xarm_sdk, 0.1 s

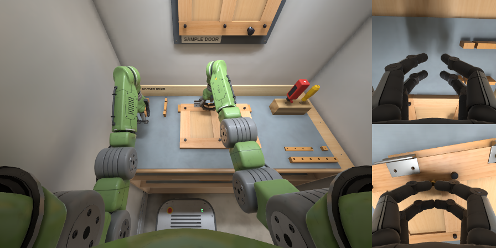R 638 -136 59, -1 0 -100, -12 -99 0, 3, tips 19 -10 131, 18 9 131, -18 7 130, -18 -6 130. L 535 219 102, 0 0 -100, 100 0 0, 22, tips 19 19 146, 18 -19 147, -18 -20 147, -18 20 146. Base. Head 0 56. Camera 106 0 684, 56 0 -83, 0 -100 0
right.set_servo_cartesian([638.0, -135.6, 59.0, 179.9, 0.5, -6.9])
right.set_gripper_position(21)
right.move_thumb(19.0, -10.5, 130.7)
right.move_index(18.4, 8.7, 130.8)
right.move_middle(-18.4, 6.5, 129.5)
right.move_ring(-18.4, -6.0, 129.6)
left.set_servo_cartesian([534.9, 218.9, 102.4, 179.9, 0.0, 89.8])
left.set_gripper_position(151)
left.move_thumb(18.5, 19.4, 146.5)
left.move_index(18.4, -19.1, 146.8)
left.move_middle(-18.4, -19.6, 146.7)
left.move_ring(-18.4, 19.9, 146.5)
base.move(0.0, 0.0, 0.0)
head.move(-0.1, 56.0)

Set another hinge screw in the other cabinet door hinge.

right.set_servo_cartesian([654.6, -105.4, 57.7, 180.4, 0.1, -1.2])
right.set_gripper_position(0)
right.move_thumb(18.9, -6.6, 128.4)
right.move_index(18.4, 3.0, 127.9)
right.move_middle(-18.4, 3.7, 127.8)
right.move_ring(-18.4, -3.2, 127.9)
left.set_servo_cartesian([535.0, 219.2, 102.3, 180.0, 0.0, 89.8])
left.set_gripper_position(152)
left.move_thumb(18.5, 19.3, 146.7)
left.move_index(18.4, -19.4, 147.3)
left.move_middle(-18.4, -19.9, 146.8)
left.move_ring(-18.4, 20.0, 146.4)
